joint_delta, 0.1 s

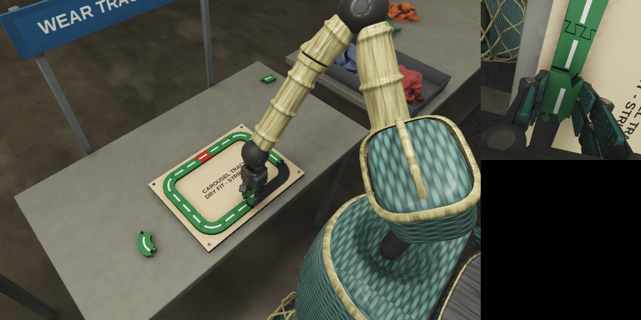R joints 143 18 28 136 -65 -34 -10, 496 -108 62, -1 0 -100, 100 -9 -1, 43. Torso joints 636. Base. Camera 83 425 1090, 42 -47 -78, -75 -67 0

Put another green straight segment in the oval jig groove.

R499497498501498505507491 B500500500
